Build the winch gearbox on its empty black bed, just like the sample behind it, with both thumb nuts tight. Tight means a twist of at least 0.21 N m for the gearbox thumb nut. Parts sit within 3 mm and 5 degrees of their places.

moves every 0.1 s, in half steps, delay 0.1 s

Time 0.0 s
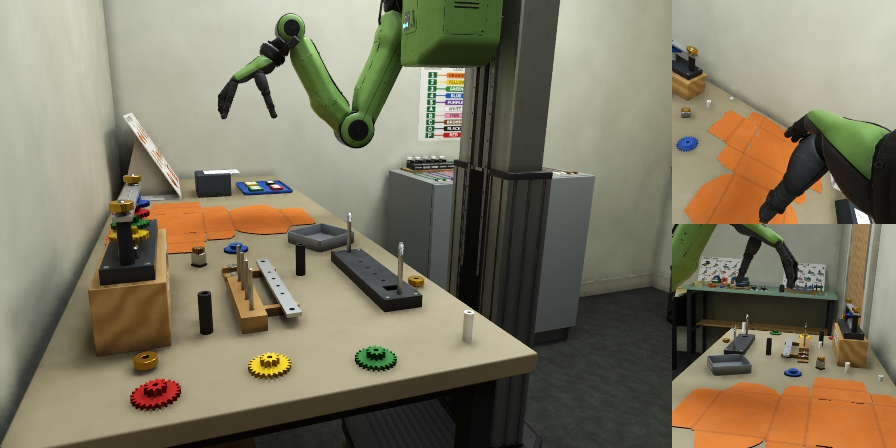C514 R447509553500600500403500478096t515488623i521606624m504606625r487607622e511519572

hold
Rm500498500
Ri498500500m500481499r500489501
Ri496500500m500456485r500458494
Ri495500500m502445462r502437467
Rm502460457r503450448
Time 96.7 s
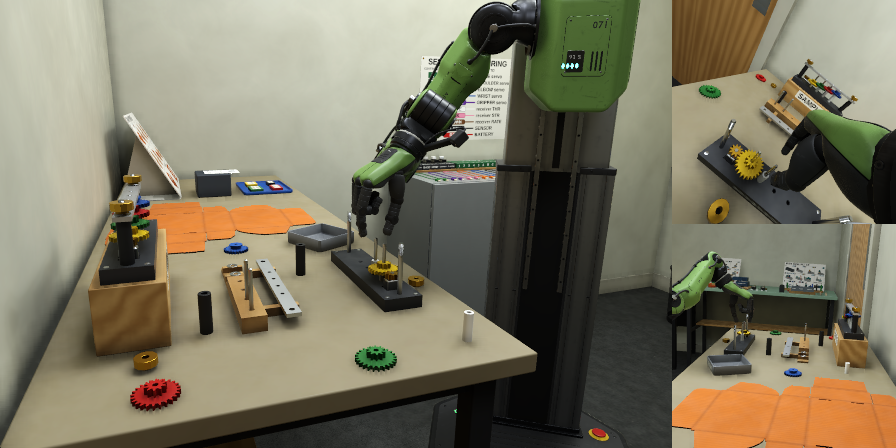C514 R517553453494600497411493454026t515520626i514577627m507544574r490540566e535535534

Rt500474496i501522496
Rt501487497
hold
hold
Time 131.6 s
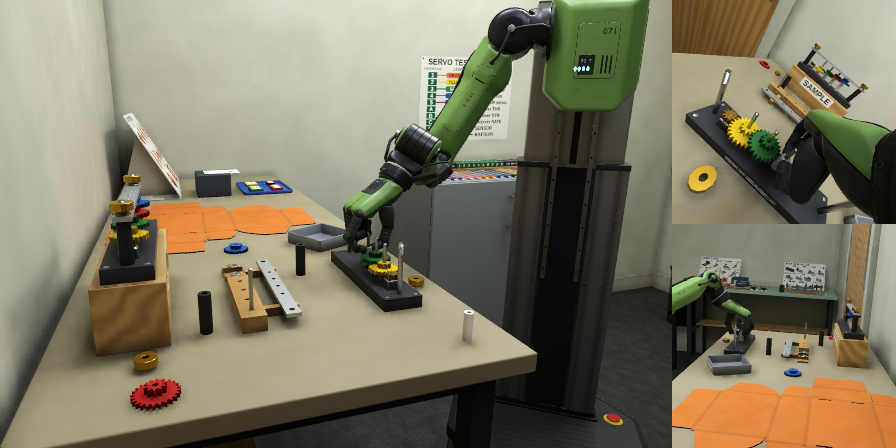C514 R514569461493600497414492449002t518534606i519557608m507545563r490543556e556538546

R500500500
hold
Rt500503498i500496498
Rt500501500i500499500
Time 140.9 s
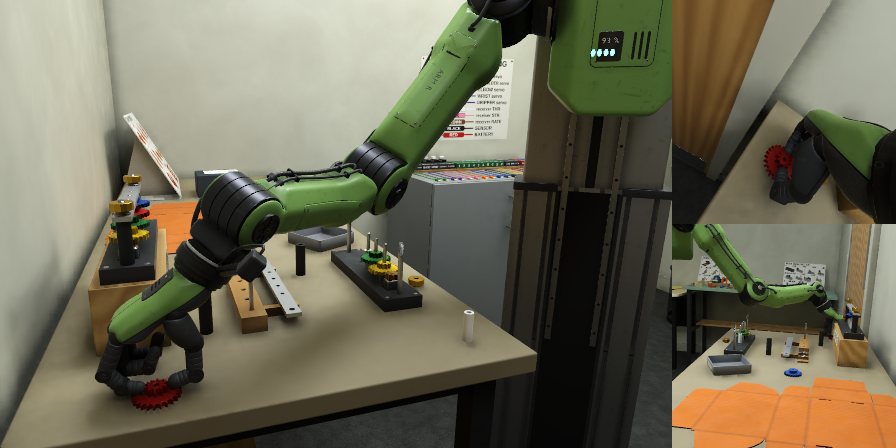C514 R451579369500600500405500469013t517524606i518561608m507544575r490540566e515530439

Rt500501500i500500499
Rt500504499i500499499m500500498r500500499
Rt500507498i500497498m500500497r500500497
Ri501495498m500500497
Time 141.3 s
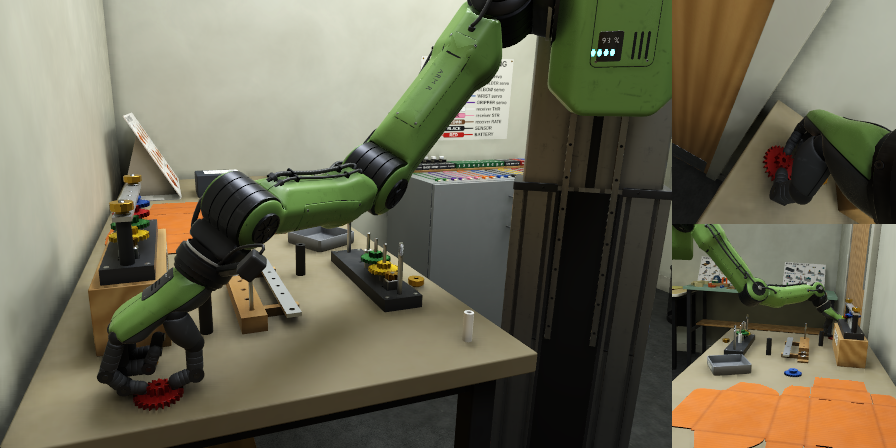C514 R451579369500600500405500469012t517525607i518560607m507544574r490540566e515530439

Ri501493497m500500497r500500497
Rt500501499i501494498m500500497r500500497
Rt500500499i501496498m500500497
Rm500500497r500501498
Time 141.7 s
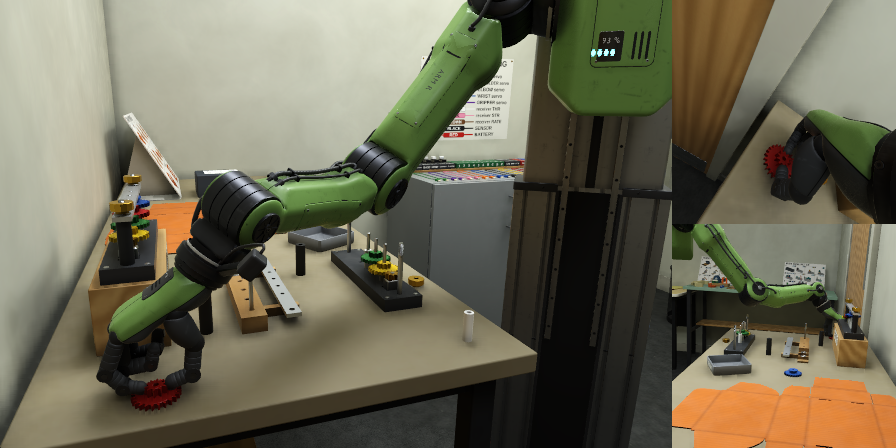C514 R451578369500600500405500469009t517528607i518561608m507544570r490540562e515530439

Ri501496498
R502496499
R508476504500504500500
R516452509500508500500
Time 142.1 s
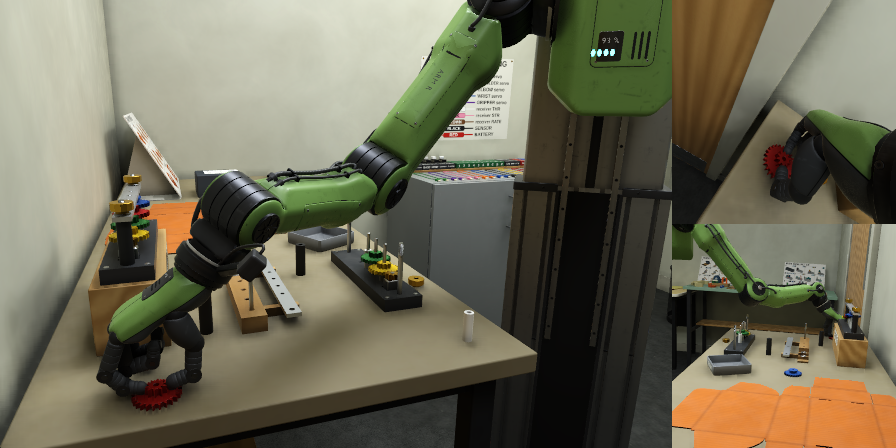C514 R451578369500600500405500469010t518527606i519560608m507544567r490541560e515530440

R539434520500510500500
R562430531500510500500i500495498
R578436541500508500500t500502499
R583442543t500503499i501494498m500500499r500501499
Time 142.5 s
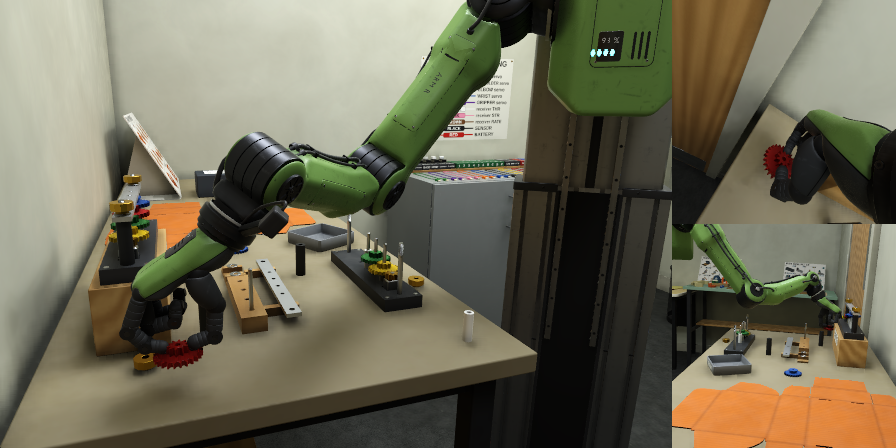C514 R459566373499600500403499475010t518527606i518560608m507544567r490541560e515532446

R583450545i501494497m500501498r500501498
R583454543t499503498i501493496m500500497r500501498
R572464536501498497500t499503498m500501497r500501498
R556474527i501493497r500501498
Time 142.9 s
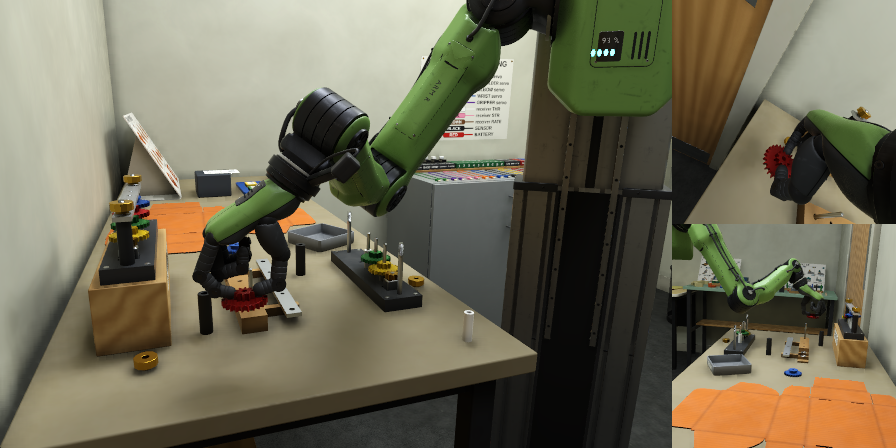C514 R476555383499600500403499477010t518528607i518561608m507544565r490542558e517535456

R532486514501498497500
hold
Rt499502498
Rt499500499i501495497
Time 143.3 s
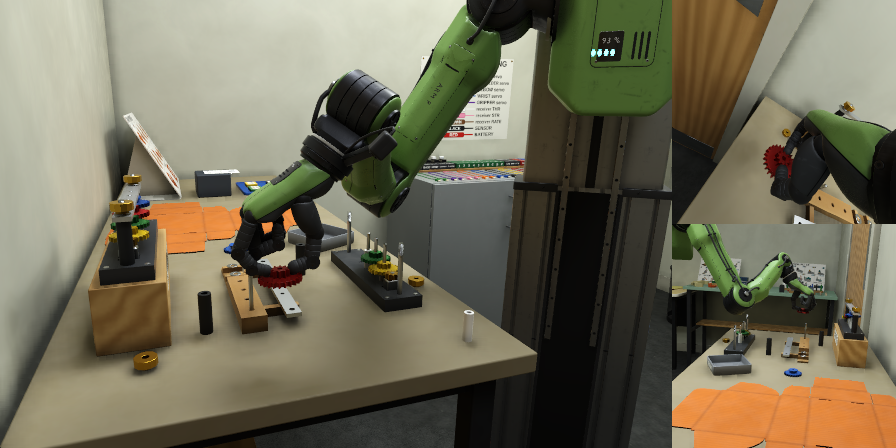C514 R483551386499600500403499476010t518528607i518561609m507545563r490543556e518536459

Rm500499502r500499502
Rt499500499m500499503r500499503
Rm500499503r500499503 B500500495
Ri501496498m500500502 B500500481
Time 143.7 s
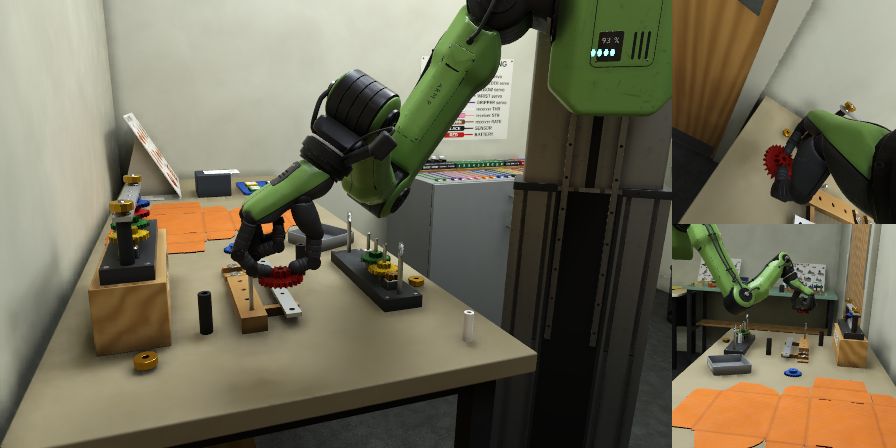C514 R483551386500600500403500476010t517527607i518560608m507544565r490542558e518536458

B500500462
R499500504500500500500 B500500448
B500500444
B500500451
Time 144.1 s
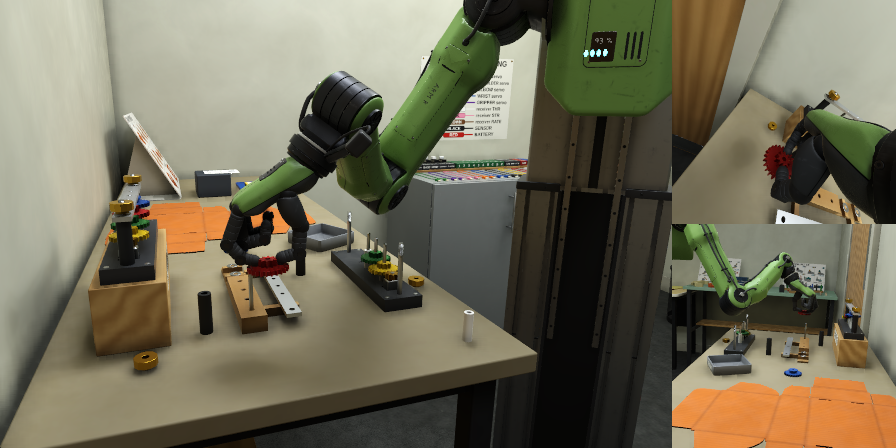C514 R477552399499600501401500485010t517527606i518560608m507544567r490542559e519536467

B500500466
R501500497 B499500485
R501500496 B493500499
B481500504
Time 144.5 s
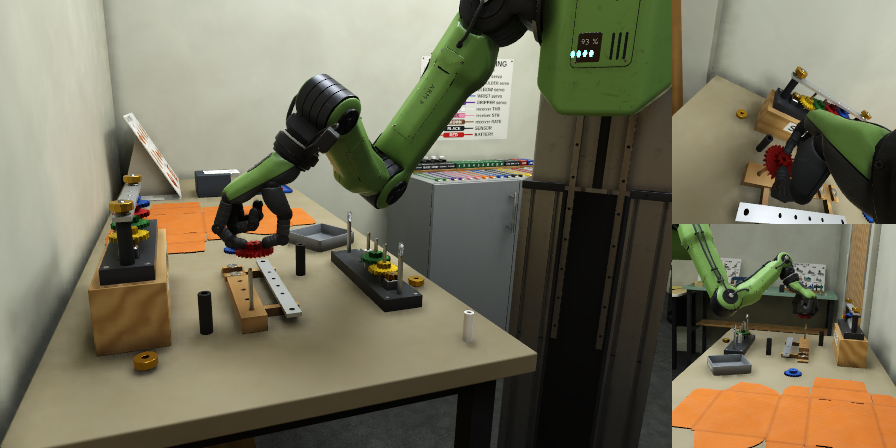C514 R471552414500600501400500496010t517527606i518560608m507544567r490542559e520536477

B468500505
B456500505
B447500505
B440500506
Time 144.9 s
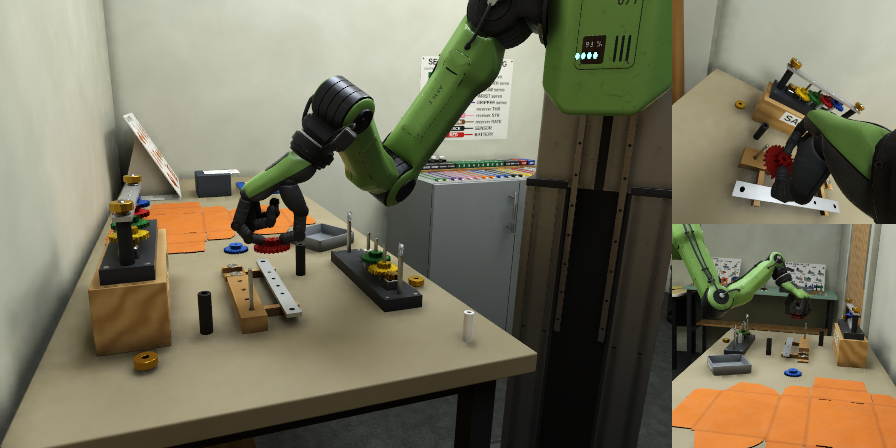C514 R478552421500600501400500494010t517527606i518560608m507544567r490542559e527536486

B436499507
B433499507
B434500505
B439500504
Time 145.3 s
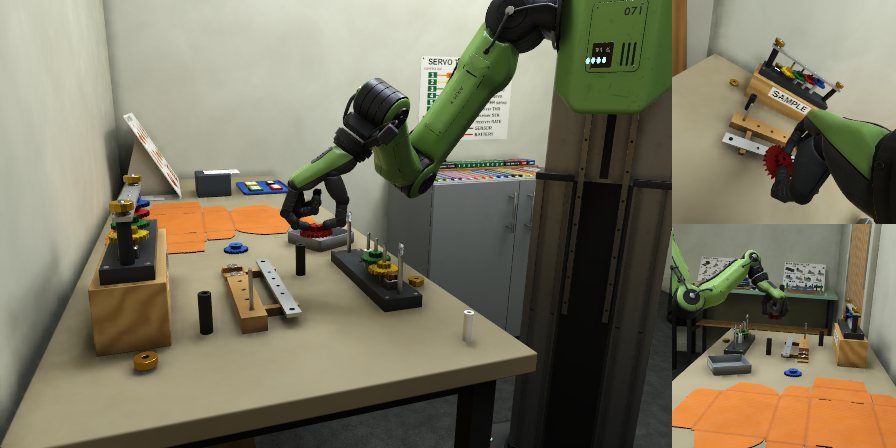C514 R494552441500600501400500492010t517527606i518560608m507544567r490542559e540536506

B445500506
B453500505
B464500503
B477500502
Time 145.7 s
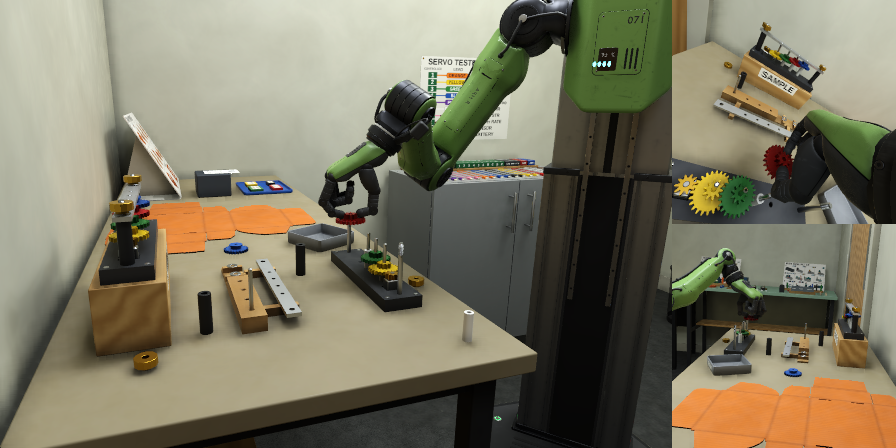C514 R507551460500600500400500491010t517527606i518560608m507544567r490542559e553536525

B490500501
hold
hold
hold
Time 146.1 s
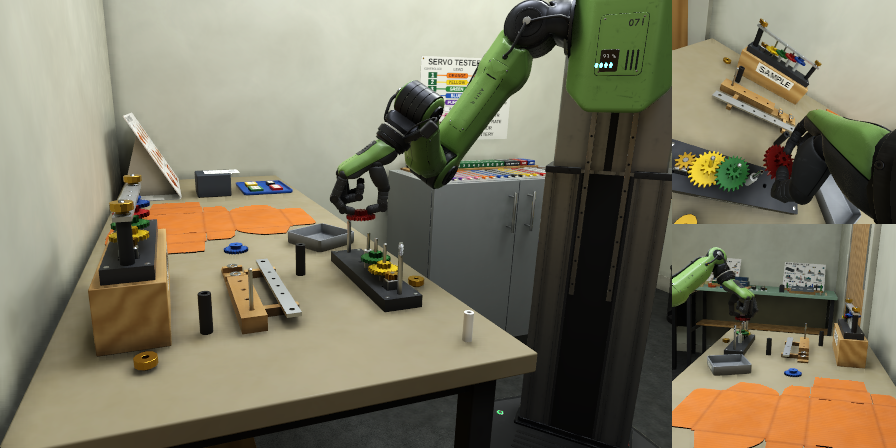C514 R510552464500600500400500491010t517527606i518560608m507544567r490542559e556536530

hold
R510504499501492502500
R516512492501482502500
R519520489501478504500
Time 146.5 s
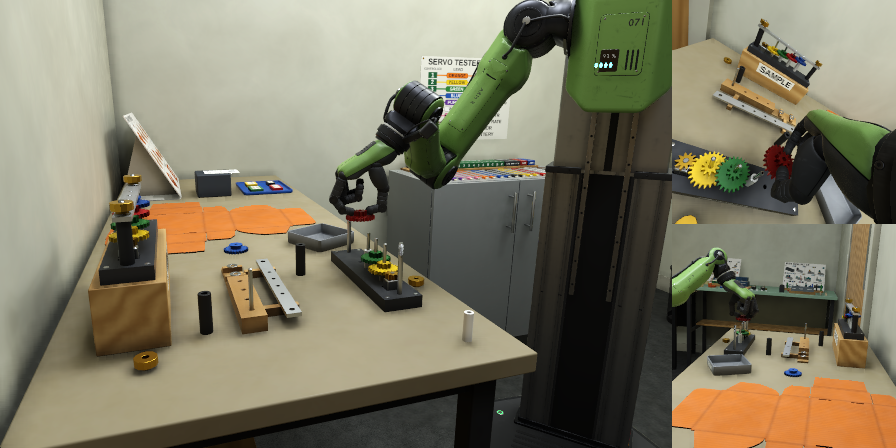C514 R510552464499600501401499489010t517527606i518560608m507544567r490542559e556536530

R518522492501478504500
R513522495501484502500
R506522498500492500500
hold
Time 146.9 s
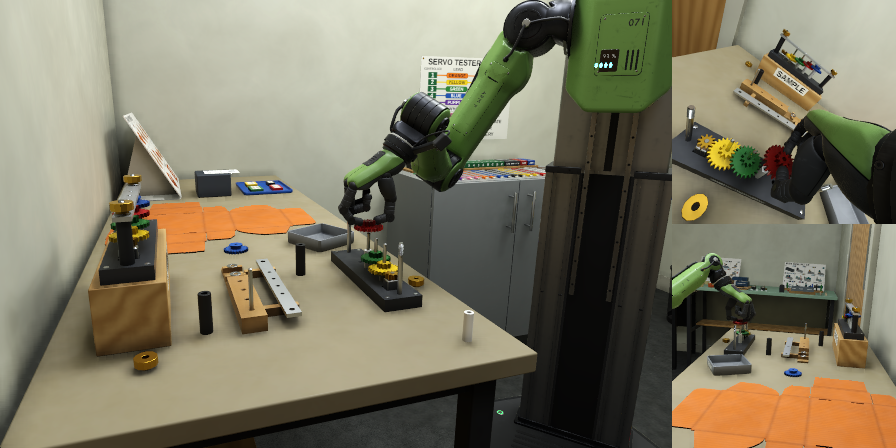C514 R514556463497600501403498475010t517527606i518560608m507544567r490542559e560538533

R501504497t501501500m500500501r500499501
R502504499
Rt501502499i501495498m499500500r500500499
R499502503t501503499m500500498
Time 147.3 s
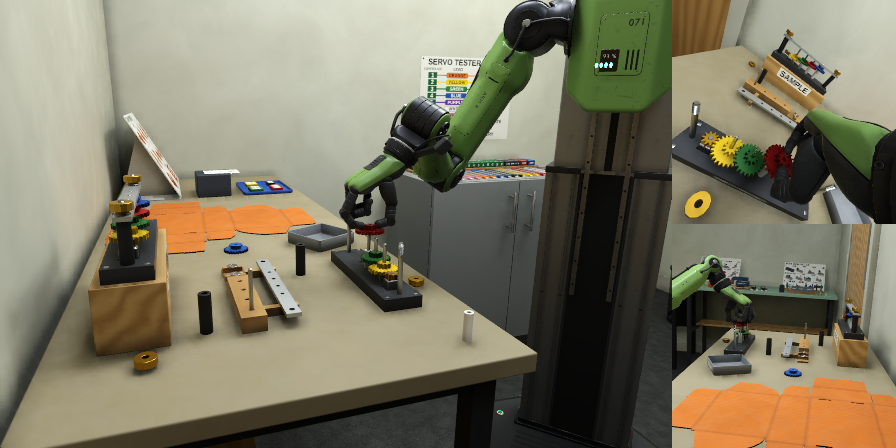C514 R514557462497600501404497473010t517527607i518560607m507544567r490541560e561539534

R496486501500504500500i500494498m500500497r500501498
R491468503500510500500t500504498i501493497m500500497r500501498
R479466507500516500500t499502499i501494497m500501498r500501498
R473476514502520499500t499500499i501495498
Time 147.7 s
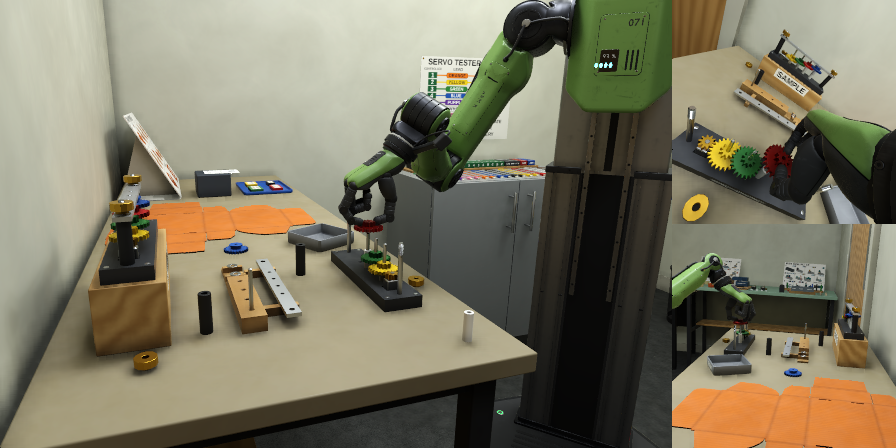C514 R513555463497600501403497477009t519528607i518561608m506544565r490542558e559538533

R481488511502514499500i501496498m500500501r500500501
Rt499500499i501495497m500499503r500499502
R498498501
Ri500496498r500499502
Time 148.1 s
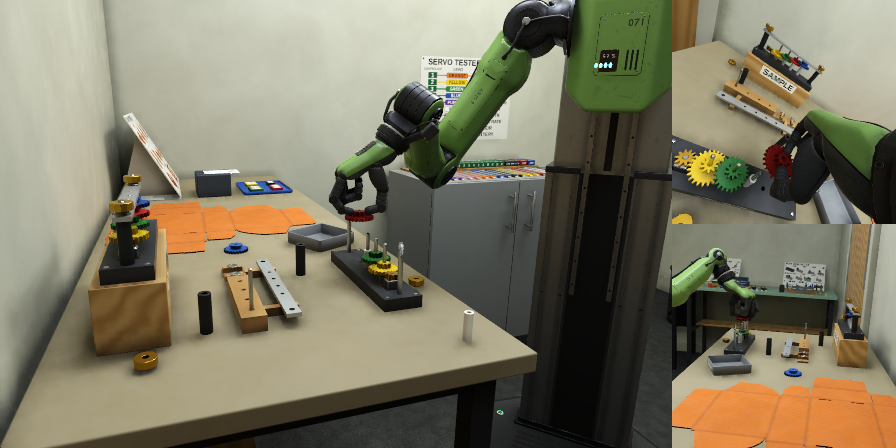C514 R509552464498600502401498486010t518527607i518560608m506544565r490542558e556536531

R500500500
hold
hold
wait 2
R509508495500494500500
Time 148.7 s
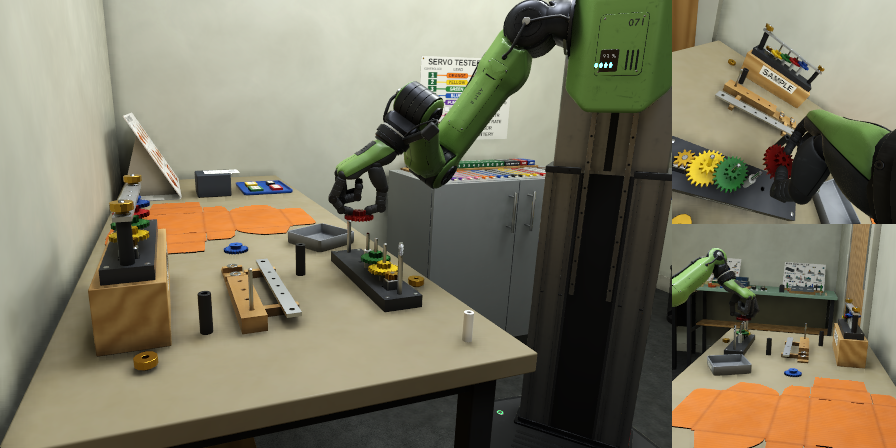C514 R509551464497600502401498486010t518527607i518560608m506544567r490541560e556536531

R518516490499488498500
R521522486499486498500
R518524490499486498500
R512524492500490500500
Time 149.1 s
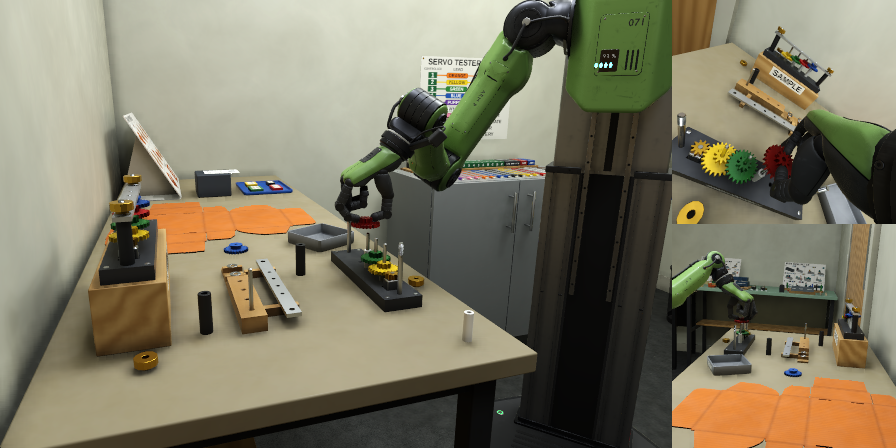C514 R512555462498600502402499478010t518527607i518560608m506544567r490541560e558538531

R505520496500494500500
R502512499
hold
R500500500500500500500
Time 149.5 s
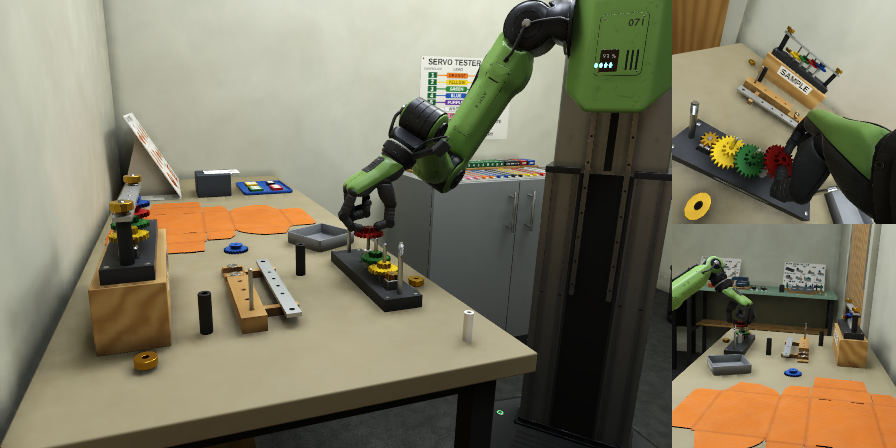C514 R513558462498600502403499474010t518527607i518560608m506544567r490541560e561539533

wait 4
R499498498
hold
hold
hold
R502514499504490501500
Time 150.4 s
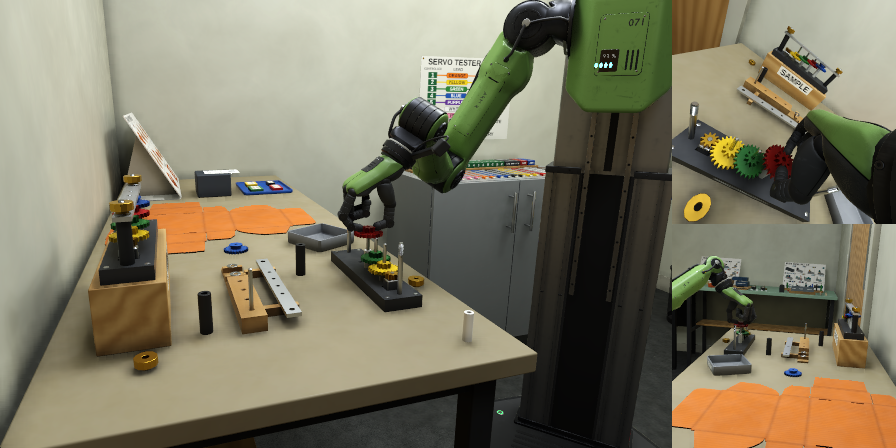C514 R513558462498600502403499474010t518527607i518560608m506544567r490541560e561539532

R502528499507482502500
R500534500505484502500
R500528500503490501500
R503518501
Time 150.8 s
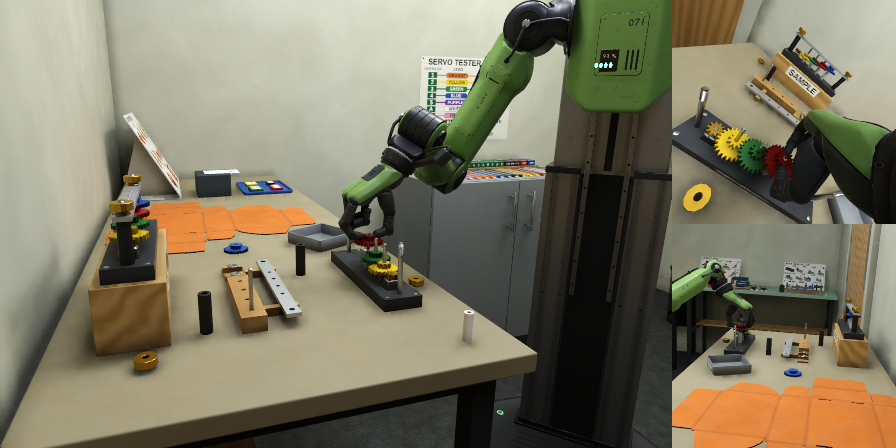C514 R513563462497600505406499466010t518527607i518560608m506544567r490541560e562540534

R502506499
hold
hold
R500500500t499501500i501497499m500500501
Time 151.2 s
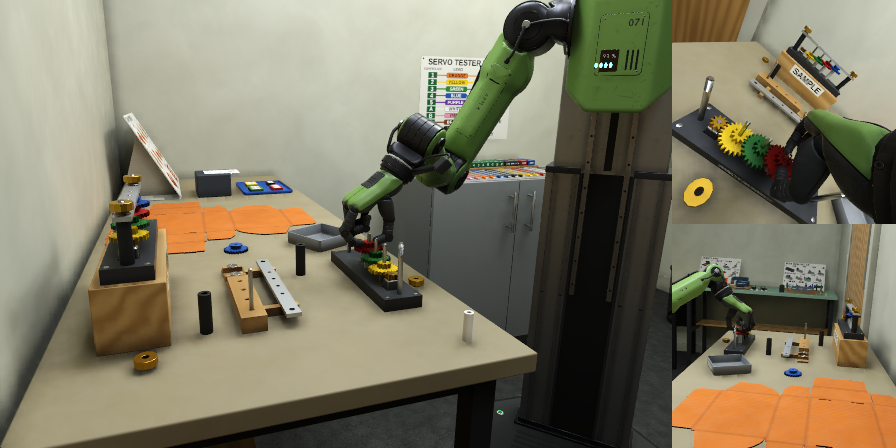C514 R513565462497600505407499464010t518527607i518560608m506544567r490541560e563540534

Ri500499500
Rt500499500i500501500m500500499
Rt500497500i499502500m500500499
Rt500496499i500503499
